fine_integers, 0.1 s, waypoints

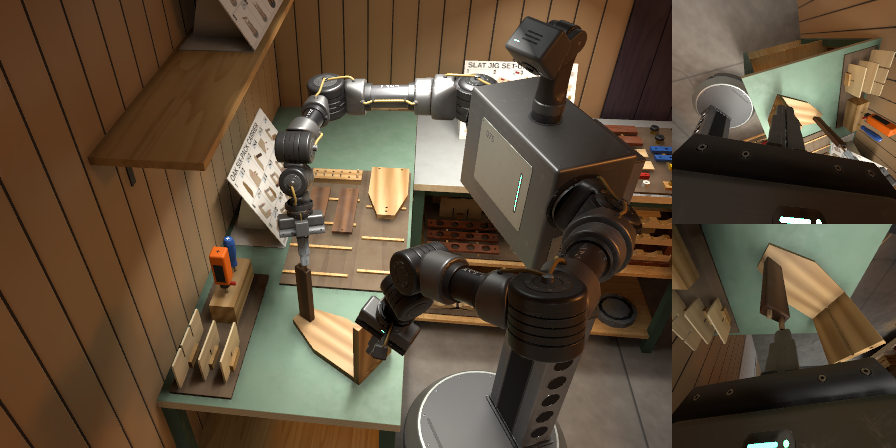R 559 -131 250, 5 37 -93, -99 14 0, 0. L 498 223 308, 20 -23 -95, 63 -72 31, 0. Base. Camera 744 920 1264, -19 -74 -65, -96 27 -3
55931,-13062,24970,-18606,21329,3550,0,49822,22305,30782,26637,10037,1608,0,0,0,0

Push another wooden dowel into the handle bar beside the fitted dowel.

55873,-13104,21809,-18600,21313,3554,14,49924,22324,30707,26639,10040,1593,500,-6,-1,7
